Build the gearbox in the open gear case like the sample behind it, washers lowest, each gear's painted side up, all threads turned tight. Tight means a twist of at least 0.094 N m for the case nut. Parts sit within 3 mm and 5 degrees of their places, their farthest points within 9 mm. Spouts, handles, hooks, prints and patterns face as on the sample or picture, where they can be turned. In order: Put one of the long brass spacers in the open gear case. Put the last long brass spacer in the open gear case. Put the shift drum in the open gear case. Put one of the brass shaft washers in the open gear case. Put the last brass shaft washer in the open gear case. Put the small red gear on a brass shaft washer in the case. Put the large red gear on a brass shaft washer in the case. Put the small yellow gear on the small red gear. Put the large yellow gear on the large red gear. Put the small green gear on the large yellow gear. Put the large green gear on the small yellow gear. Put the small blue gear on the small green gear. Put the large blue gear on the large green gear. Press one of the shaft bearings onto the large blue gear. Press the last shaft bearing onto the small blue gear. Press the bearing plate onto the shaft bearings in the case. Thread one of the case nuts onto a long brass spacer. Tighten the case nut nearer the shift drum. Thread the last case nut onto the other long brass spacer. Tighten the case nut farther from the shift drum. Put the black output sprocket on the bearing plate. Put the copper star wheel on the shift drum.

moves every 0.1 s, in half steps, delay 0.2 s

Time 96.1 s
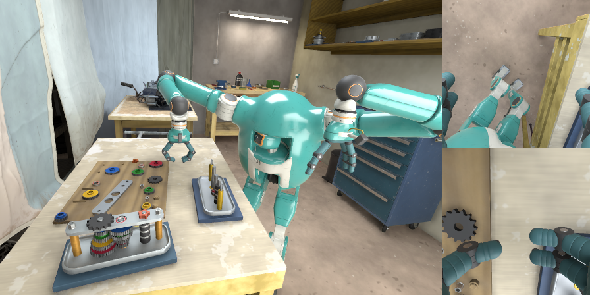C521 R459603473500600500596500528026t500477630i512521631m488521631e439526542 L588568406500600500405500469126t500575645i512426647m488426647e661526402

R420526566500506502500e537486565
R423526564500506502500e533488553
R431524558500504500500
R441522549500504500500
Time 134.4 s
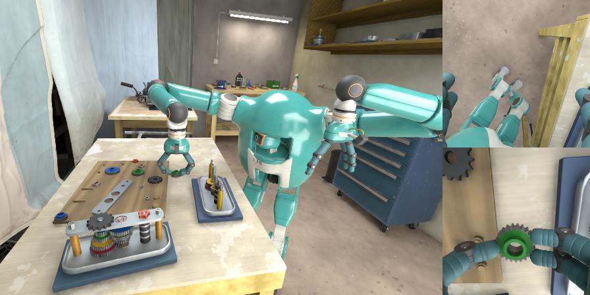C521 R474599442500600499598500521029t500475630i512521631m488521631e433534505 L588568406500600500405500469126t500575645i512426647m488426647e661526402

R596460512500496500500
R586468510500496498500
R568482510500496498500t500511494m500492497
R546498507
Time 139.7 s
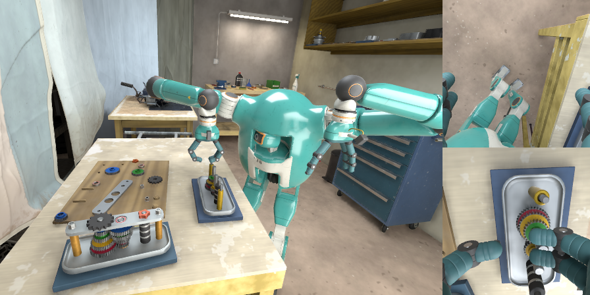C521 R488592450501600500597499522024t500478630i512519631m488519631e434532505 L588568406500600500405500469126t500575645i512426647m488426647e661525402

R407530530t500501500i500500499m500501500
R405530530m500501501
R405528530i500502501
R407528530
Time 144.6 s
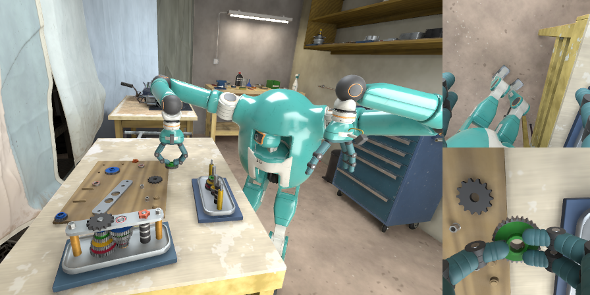C521 R464597452500600500598500522012t500484629i512514631m488513631e432532520 L588568406500600500405500469126t500575645i512426647m488426647e661525402

R595472456
R595472458500498500500e518504394
R597472458e528498393
R589480460e534498401
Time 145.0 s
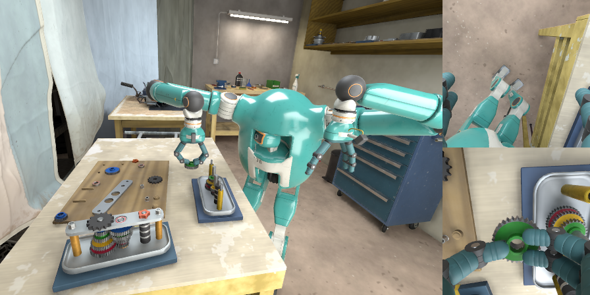C521 R487590442499600500597501523012t500484629i512514631m488513631e434535498 L588569406500600500405500469126t500575645i512426647m488426647e661525402

R579492464500500498500e536500415
R559506473e527508439
R534520485e517512464
R514520494e508510484
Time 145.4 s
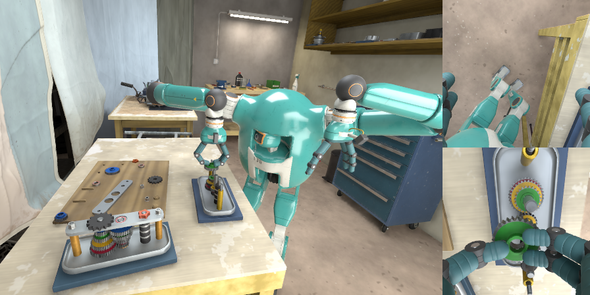C521 R501589435500600500597500523012t500484629i512514631m488513631e441536479 L588569406500600500405500469126t500575645i512426647m488426647e661526402

R504508498e500506498
Re498502502
hold
hold
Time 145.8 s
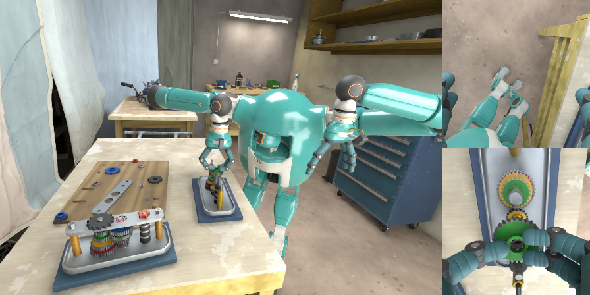C521 R503592434500600500597500523012t500484629i512514631m488513631e442537477 L588568406500600500405500469126t500575645i512426647m488426647e661525402

R500504500500506500500
R500510500502512500500
R500514500502510502500
R500514498
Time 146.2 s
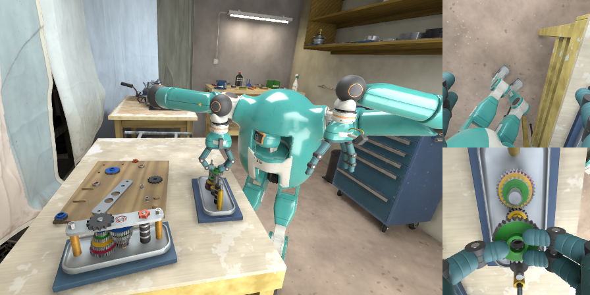C521 R503593434500600501598500518012t500484629i512514631m488513631e442538477 L588568406500600500405500469126t500575645i512426647m488426647e661525402

R500516500
R500520500
R500526500
R500532500
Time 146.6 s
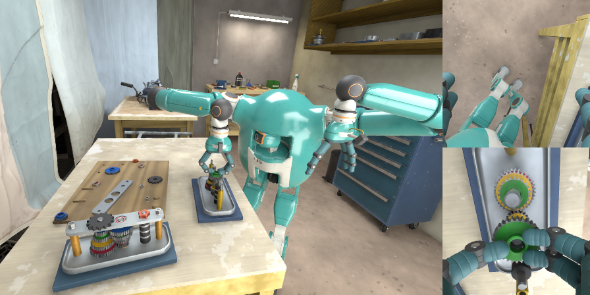C521 R503597434499600501599501517012t500484629i512514631m488513631e442539477 L588568406500600500405500469126t500575645i512426647m488426647e661525402

R500532500
R500528500i500488492
R500522500
R500516500
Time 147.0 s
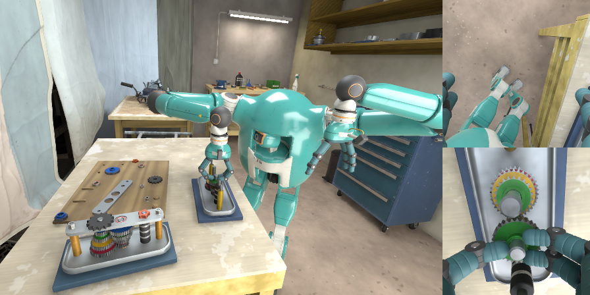C521 R503604434499600501599501517012t500484629i512514631m488513631e442543476 L588568406500600500405500469126t500575645i512426647m488426647e661525402

hold
hold
R498502500t500509495i500491494m500492496
Rt500503499i500497499m500497499
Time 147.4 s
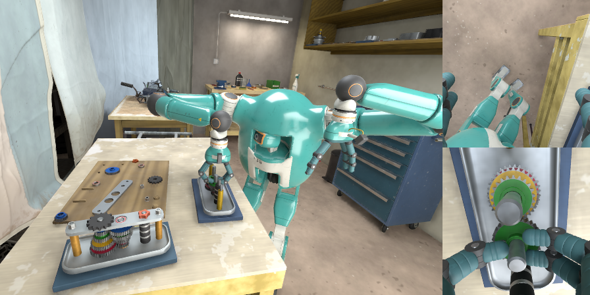C521 R503606434499600501599501517012t500484629i512514631m488513631e442544476 L588568406500600500405500469126t500575645i512426647m488426647e661525402

Rt500499500i500501500m500501500
R500502500t500498500i500502500m500502500
Rt500496500i500504500m500504500
Rt500495500i500505500m500505500
Rt500494500i500506500m500507500
Rt500496500i500506500
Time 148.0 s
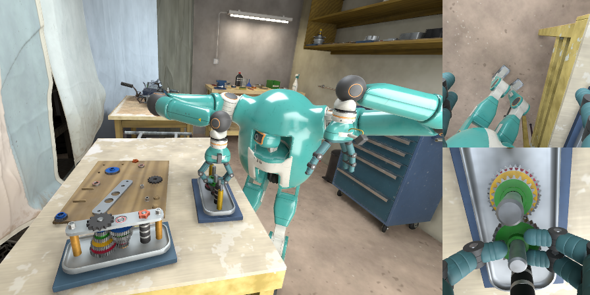C521 R503606434499600501599501517018t500481629i512517631m488516631e442544476 L588568406500600500405500469126t500575645i512426647m488426647e661525402

Rt500498500i500503500
Ri500502500
R500498500
R500490500
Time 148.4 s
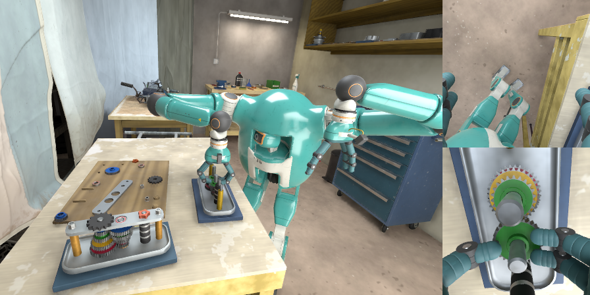C521 R503606434499600501599501517028t500477629i512522631m488522631e442544476 L588568406500600500405500469126t500575645i512426647m488426647e661525402

R498476500i500499500
R496460498
R488446496
R468438489
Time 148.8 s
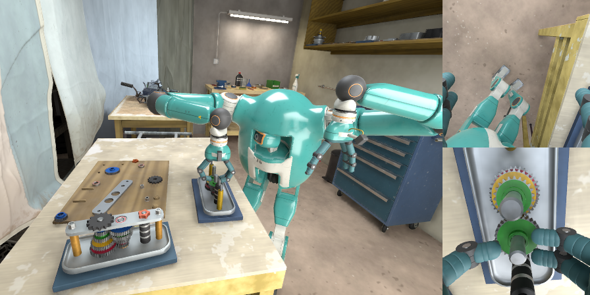C521 R502601434499600501599501517028t500477629i512522631m488522631e442542477 L588568406500600500405500469126t500575645i512426647m488426647e661525402

R446442483
R427460474i500501500
R411478470
R403490466500500500500e485494536
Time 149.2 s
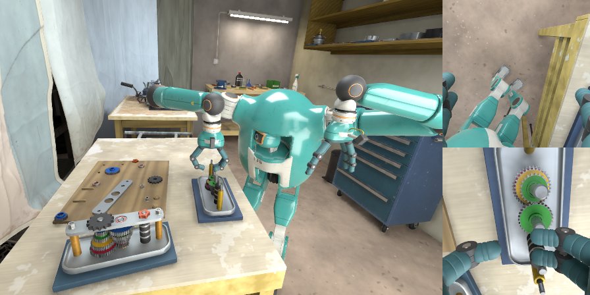C521 R492590431499600501599501517028t500477629i512522631m488522631e439537483 L588568406500600500405500469126t500575645i512426647m488426647e661525402

R403494466e487494532
R405494466498500500500
R405494466
R405494468
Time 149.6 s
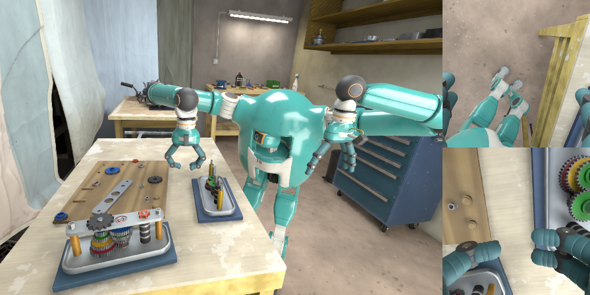C521 R471588424500600501599500517028t500477629i512522631m488522631e437536489 L588569406500600500405500469126t500575645i512426647m488426647e661526402

R407498468
R419502470
R433506476
R452514485
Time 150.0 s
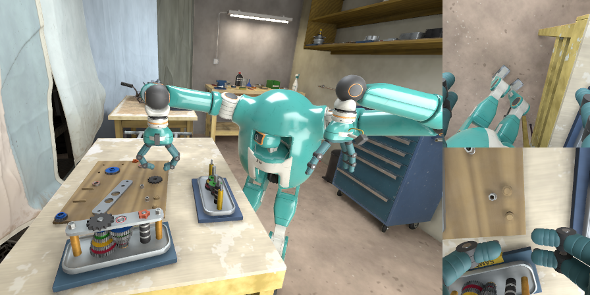C521 R452587417501600500599499517028t500477629i512522631m488522631e436537490 L588568406500600500405500469126t500575645i512426647m488426647e661526402

R472518491
R488512494
hold
hold
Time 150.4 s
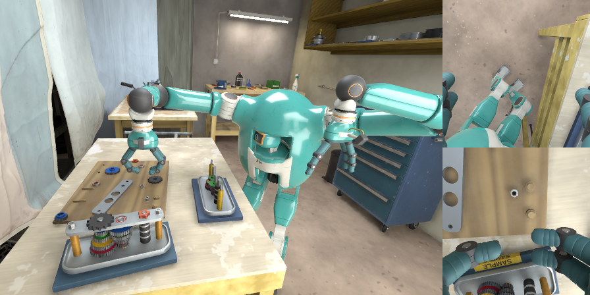C521 R444590415500600500599500517028t500477629i512522631m488522631e437539489 L588568406500600500405500469126t500575645i512426647m488426647e661526402

hold
B503502504
B513507517
B526515534
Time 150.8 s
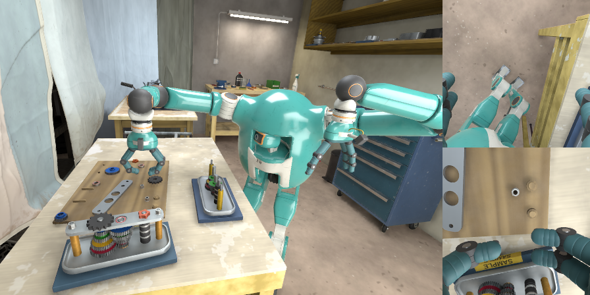C521 R445590414500600500599500517028t500477629i512522631m488522631e437539488 L589568406500600500405500469126t500575645i512426647m488426647e662526402

B538522550
B546528560
B549530564
B547529561
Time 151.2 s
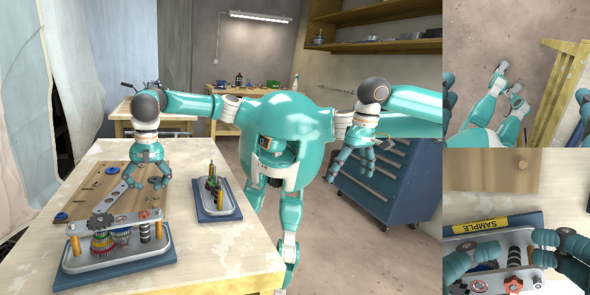C521 R461590381500600500595500530028t500477629i512522631m488522631e443539453 L604568392500600500410500457126t500575645i512426647m488426647e677526398

B540524553
B530518541
R498498506 B517510524
hold
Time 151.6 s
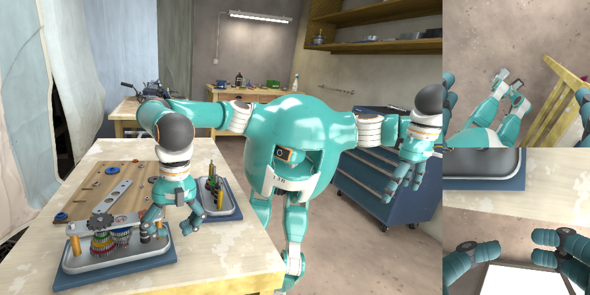C521 R488591341500600501589500546028t500477629i512522631m488522631e457539412 L628569376500600500419500442126t500575645i512426647m488426647e697526396

hold
hold
hold
hold
